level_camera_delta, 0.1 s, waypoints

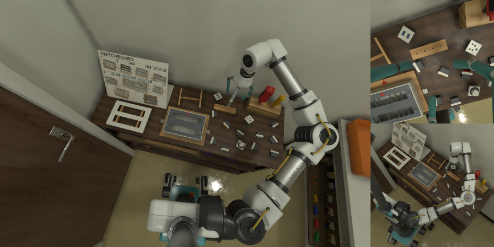R 252 741 431, 0 100 0, 48 0 -88, 85, tips 0 -49 200, 43 25 200, -41 24 200. Base. Camera 954, 0 93 36, 100 0 0

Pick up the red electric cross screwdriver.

R546486504500538500490t500506500i493496500m507496500 B500500500
